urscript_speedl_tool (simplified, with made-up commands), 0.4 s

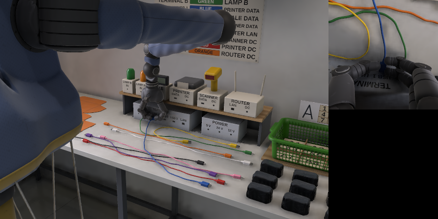R -52 628 1545, 2 99 13, -91 -3 41, 8, tips 0 -18 159, 15 11 158, -15 14 160. Base. Camera 662, 0 35 94, 100 0 0

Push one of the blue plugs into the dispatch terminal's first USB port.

speedl(in_tool([-0.005, -0.002, 0.000, -0.05, -0.01, 0.02]), a=5)
rq_move(255)
set_thumb([0.000, 0.000, 0.000])
set_index([0.000, 0.000, 0.000])
set_middle([0.000, 0.000, 0.000])
set_base([0.000, 0.000, 0.000])
